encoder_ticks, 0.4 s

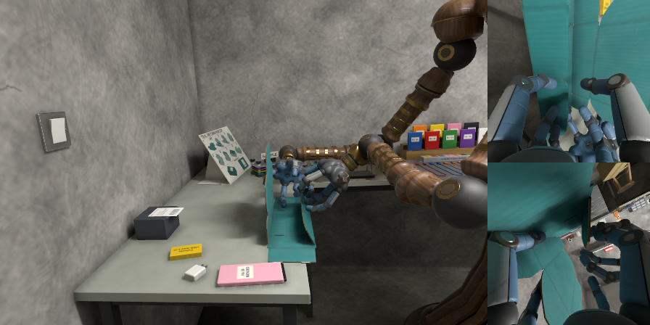R joints 51 34 -61 77 101 -83 -101, 697 -121 878, 1 95 -30, -30 29 91, 128, tips 0 -72 179, 76 0 179, 0 76 179, -78 0 178. L joints 33 42 -103 116 -11 -92 -58, 646 -43 875, 80 -1 -60, 44 70 56, 69, tips 0 44 179, 45 0 179, 0 -44 179, -45 0 179. Torso joints 356. Base. Camera 701 992 1236, 14 -97 -21, -99 -13 -8
2625,2432,1358,2920,3193,1101,894,128,0,-72,179,76,0,179,0,76,179,-78,0,178,2422,2528,879,3373,1928,1005,1389,69,0,44,179,45,0,179,0,-44,179,-45,0,179,356,0,0,2048

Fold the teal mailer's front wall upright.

2623,2426,1358,2916,3197,1101,903,130,0,-76,179,74,0,179,0,74,179,-74,0,179,2438,2527,850,3387,1898,1005,1400,72,0,45,179,44,0,179,-1,-47,179,-45,0,179,355,0,0,2048
